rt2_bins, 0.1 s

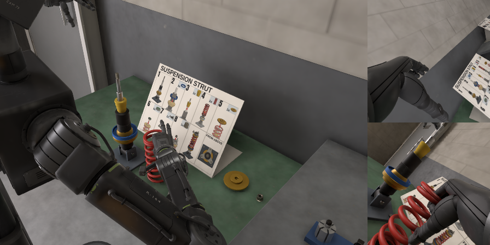R 390 -22 146, 26 55 -80, 35 72 61, 27, tips 13 -12 103, 17 26 68, 6 30 63, -15 121 82, -32 104 71. L 401 451 461, 40 -43 -81, -71 41 -57, 81, tips 13 10 103, 18 -89 104, 3 -90 105, -11 -90 102, -24 -88 86. Base. Camera -37 -694 835, 51 63 -59, 78 -63 0

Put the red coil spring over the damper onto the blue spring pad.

0 128 128 129 133 125 128 171 128 128 128 128 128 128 127 127 129 128 128 128 128 128 128 128 128 128 128 128 128 0 128 128 128 128 128 128 128 128 128 128 128 128 128 128 128 128 128 128
